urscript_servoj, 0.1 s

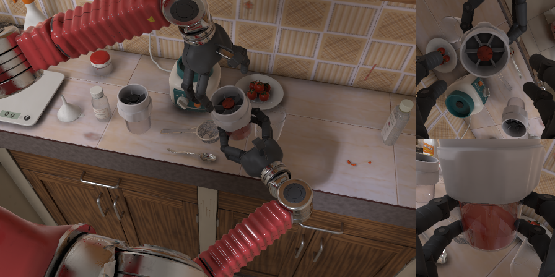R joints 10 -10 39 102 71 -83 -5, 535 -256 1014, 76 65 -6, 63 -71 30, 62, tips 18 -34 146, 18 44 146, -18 42 146, -18 -33 146. L joints 82 -14 -65 67 -117 94 -137, 512 -217 1167, 20 -23 -95, -83 48 -29, 93, tips 18 55 147, 18 -54 147, -18 -54 147, -18 54 147. Torso joints 561. Camera -71 -321 1746, 60 13 -79, 22 -98 0
servoj([0.1814, -0.1763, 0.6838, 1.7765, 1.2347, -1.4435, -0.0793]) # right
rq_move(129) # right
set_thumb([0.018, -0.034, 0.146]) # right
set_index([0.018, 0.044, 0.146]) # right
set_middle([-0.018, 0.042, 0.146]) # right
set_ring([-0.018, -0.033, 0.146]) # right
servoj([1.4265, -0.2432, -1.1423, 1.1672, -2.0468, 1.6455, -2.3984]) # left
rq_move(67) # left
set_thumb([0.018, 0.055, 0.147]) # left
set_index([0.018, -0.054, 0.147]) # left
set_middle([-0.018, -0.054, 0.147]) # left
set_ring([-0.018, 0.054, 0.147]) # left
set_torso([0.561])

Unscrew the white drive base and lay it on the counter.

servoj([0.1812, -0.1766, 0.6838, 1.7774, 1.2358, -1.4435, -0.0789]) # right
rq_move(158) # right
set_thumb([0.018, 0.003, 0.131]) # right
set_index([0.018, -0.012, 0.124]) # right
set_middle([-0.018, -0.013, 0.123]) # right
set_ring([-0.018, 0.018, 0.119]) # right
servoj([1.4022, -0.2545, -1.1773, 1.1282, -2.0598, 1.5956, -2.4515]) # left
rq_move(118) # left
set_thumb([0.018, 0.039, 0.147]) # left
set_index([0.018, -0.032, 0.147]) # left
set_middle([-0.018, -0.032, 0.147]) # left
set_ring([-0.018, 0.032, 0.147]) # left
